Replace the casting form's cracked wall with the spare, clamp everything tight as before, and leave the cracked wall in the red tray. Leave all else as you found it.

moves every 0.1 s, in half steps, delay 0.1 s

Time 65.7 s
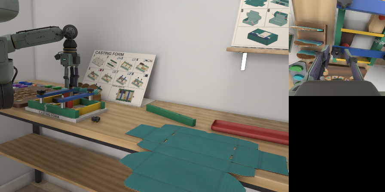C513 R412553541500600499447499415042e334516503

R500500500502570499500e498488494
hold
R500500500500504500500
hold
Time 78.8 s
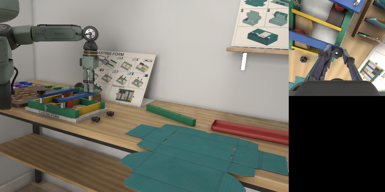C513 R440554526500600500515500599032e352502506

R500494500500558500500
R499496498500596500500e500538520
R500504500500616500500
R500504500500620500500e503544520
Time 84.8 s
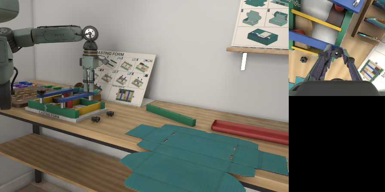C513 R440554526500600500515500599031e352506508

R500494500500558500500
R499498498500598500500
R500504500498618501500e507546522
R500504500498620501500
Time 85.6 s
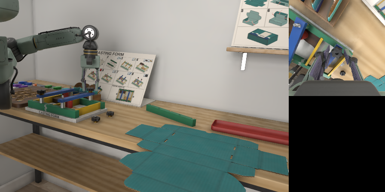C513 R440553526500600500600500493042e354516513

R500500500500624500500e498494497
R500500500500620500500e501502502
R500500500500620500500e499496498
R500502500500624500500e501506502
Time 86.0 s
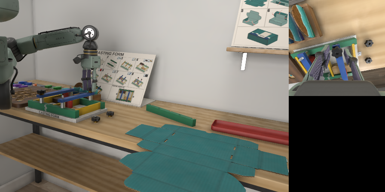C513 R440553526500600500566500425042e354516513

R500500500500622500500e499498498
R500500500500622500500e501504502
R500500500500620500500e499496498
R500500500500622500500e502506503
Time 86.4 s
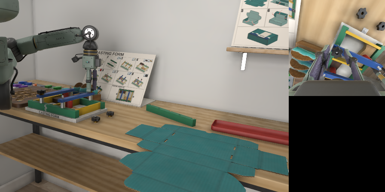C513 R440553526500600500484500401042e354516513

R500500500500624500500e499496498
R500500500500622500500e501504502
R500500500500620500500e499496498
R500500500500624500500e502506503
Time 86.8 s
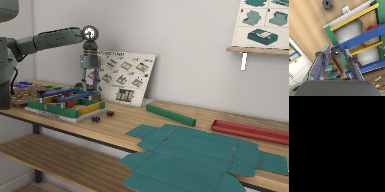C513 R440553526500600500413500451042e354516513

R500500500500620500500e499496498
R500502500500620500500e499496498
R500500500500622500500e498492497
R500500500499612498500e500508503
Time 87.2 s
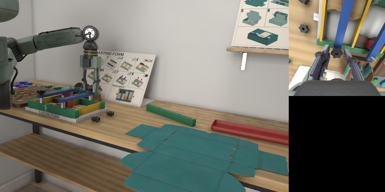C513 R440554526499600500407499536042e354516513

R500500500500574500500
R500500500500526500500
R500500500
hold
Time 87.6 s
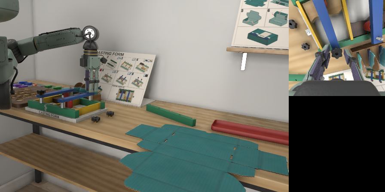C513 R440554526500600500431500573042e354517514

R500500500500498500460
R500500500500494500460
R500500500500482500460
R500500500500442500500e496478491
R500500500500402500500
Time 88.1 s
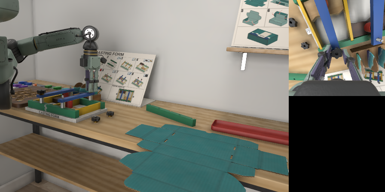C513 R440554526500600500424500565032e354515513

R500498500500382500500e491454479
R500498500500380500500
R500498500500378500500e498474487
R500498500500380500500
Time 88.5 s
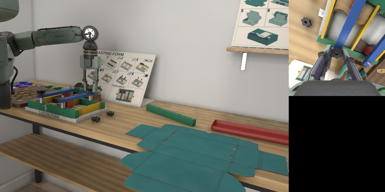C513 R440554526500600500401500486031e352508509

R500498500500378500500e502496499
R500498500500376500500e500500500
R500498500500380500500e501502502
R498498501498380501500e501502502
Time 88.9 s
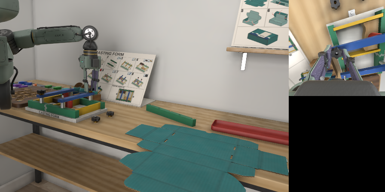C513 R440553526500600500440500420031e352507509

R498498501498378501500e502496499
R498496501498376501500e501502502
R498496501498380501500e502498499
R498496501498378501500e501502502
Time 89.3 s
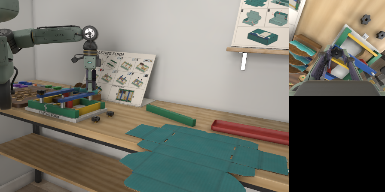C513 R440553526500600500533500406031e352507509

R498496501498378501500e501502502
R498496501498380501500e500498500
R498496501500378500500e500502500
R497496500500376500500
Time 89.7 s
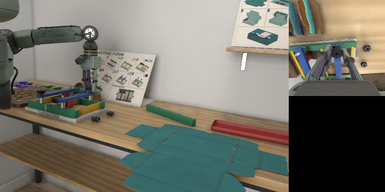C513 R440553526500600500594500466031e352507509

R497496500499376498500e500502500
R497496500500378500500e500504503
R497494500500376500500e500504503
R499494498500376500500
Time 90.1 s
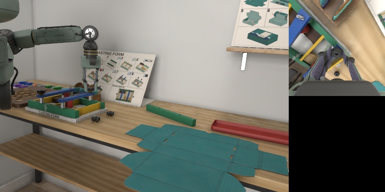C513 R440553526500600501591500542031e353507509

R499494498500378500500e499492496
R499494498500386500500
R499494498500428500500
R499494498500472500500
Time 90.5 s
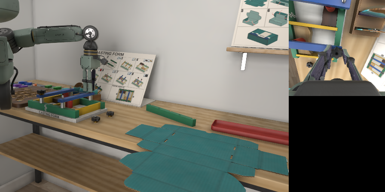C513 R440553526500600500526500597031e353505508

hold
hold
R500494500500508500511
R500494500500520500500
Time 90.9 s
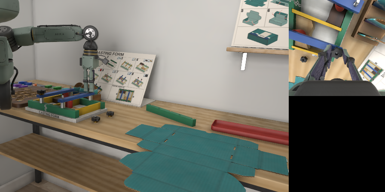C513 R440553526500600500514500599031e353504508

R499494498499558498500
R499498498500596500500e502538519
R500504500500614500500
R502502499500620500500e509544521
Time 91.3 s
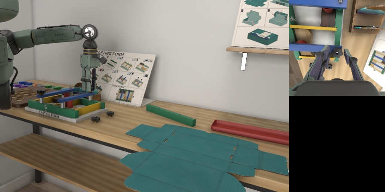C513 R440552526500600500550500586042e352509510

R500502500500618500500e507534515
R498502501500618500500e504510505
R500500500500618500500e502506503
R500500500500616500500e502496499
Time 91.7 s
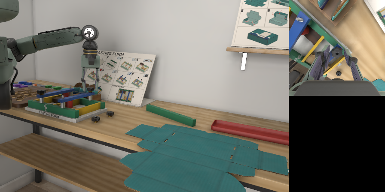C513 R440553526500600500599500516042e353516513

R502502499500618500500e501502502
R500500500500618500500e499496498
R500500500500618500500e501504502
R500500500500618500500e499498498
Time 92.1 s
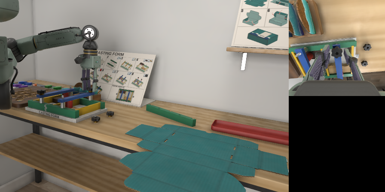C513 R440553526500600500569500427042e354516513

R500500500500618500500e501504502
R500500500500620500500e499496498
R500500500500620500500e501502502
R500500500500620500500e499496498
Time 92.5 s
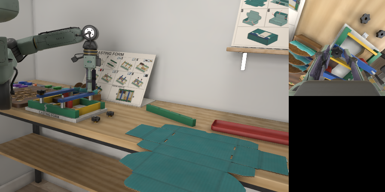C513 R440553526500600500489500401042e354516513

R500502500500620500500e501504502
R500500500500618500500e499496498
R500500500499618498500e500500500
R500500500500620500500e499496498
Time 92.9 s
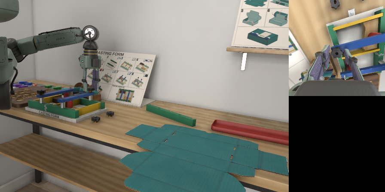C513 R440553526500600500424499435042e354516513

R500502500502622499500e498506501
R500500500502618499500e499498498
R500500500500618500500e501504502
R500500500500610500500e500492497
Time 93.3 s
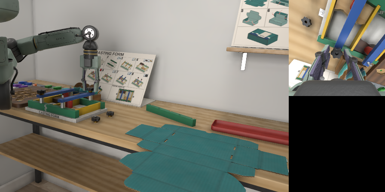C513 R440553526500600500402500518042e354516513

R500500500500572500500
R500500500500528500500
R500500500
hold
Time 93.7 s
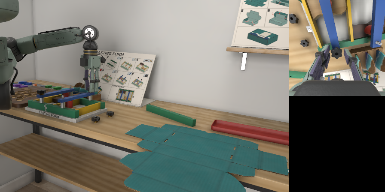C513 R440553526500600500424500565042e354515513

R500500500500498500460
R500500500500494500460
R500500500500482500460e499488496
R500500500500444500464e496472488
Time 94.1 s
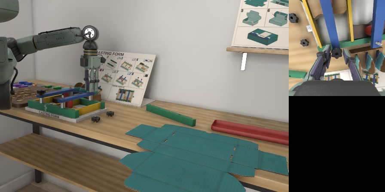C513 R440553526500600500420500560032e354515513

R500500500500404500500
R500498500500384500500e494456479
R500498500500382500500e496476488
R500498500500380500500
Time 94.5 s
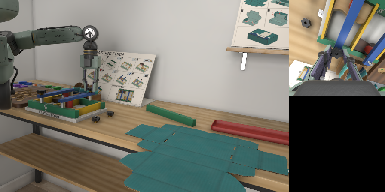C513 R440553526500600500400500499031e353509510

R500498500500382500500e502498499
R500498500500380500500
R500498500500382500500e501502502
R500498500500380500500e502504503
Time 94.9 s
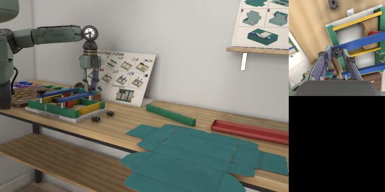C513 R440553526500600500445500416031e352507509

R498498501500382500500e501502502
R498496501500378500500e501502502
R498496501498380501500
R498496501498380501500e503500500
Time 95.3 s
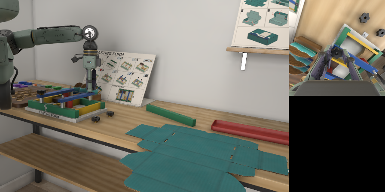C513 R440553526500600500518500402031e352508509

R498496501500382500500e501502502
R498496501498382501500e501502502
R498496501498380501500e500494497
R498496501500378500500e500496497
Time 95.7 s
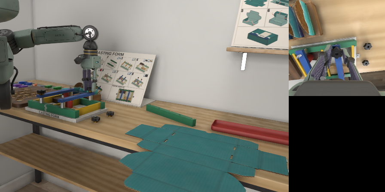C513 R440553526500600500587500450031e352507509

R497496500500380500500e500500500
R497496500500380500500e499496498
R497496500500378500500e501502502
R497494500500380500500e502498499
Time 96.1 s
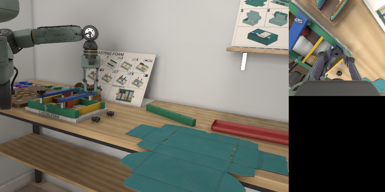C513 R440553526500600501589500545031e352507509

R499494498500382500500e500500500
R499494498500382500500
R499494498500390500500
R499494498500430500500
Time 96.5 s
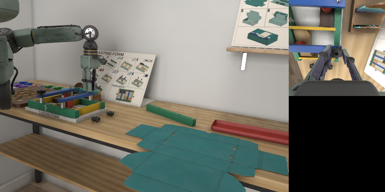C513 R440553526500600500535500594031e352506508

R499494498500472500500
hold
hold
R500494500500506500511
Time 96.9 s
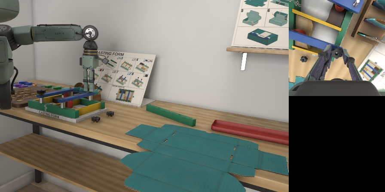C513 R440553526500600500513500599031e352503507

R500494500500518500500
R499494498500556500500
R499498498500596500500e502536519
R500504500500616500500
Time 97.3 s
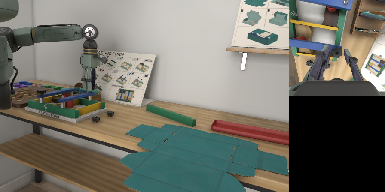C513 R440552526500600501550499587042e352507509

R500502500500620500500e507546522
R500502500500620500500
R500500500500620500500e506524511
R500502500500618500500e502508503
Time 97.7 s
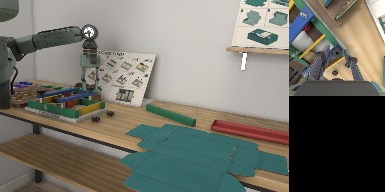C513 R440553526501600500596499527042e353515513

R500500500500618500500e502494499
R500500500500618500500e503500500
R500500500500620500500e502496499
R502502499500622500500e501504502
